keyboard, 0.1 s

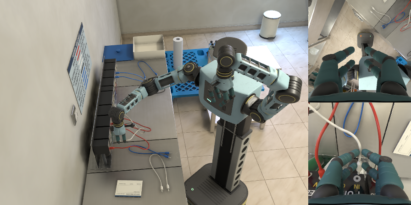R -268 1301 1130, -1 100 0, 15 0 -99, 3, tips 18 -7 132, 19 12 132, -19 12 130, -19 -13 130. L 240 825 923, 0 100 0, -65 0 76, 22, tips 19 19 131, 19 -19 131, -19 -19 131, -19 19 132. Base. Camera 2325, -4 67 75, 100 6 0

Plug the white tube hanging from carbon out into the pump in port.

R> a3 l1 x3
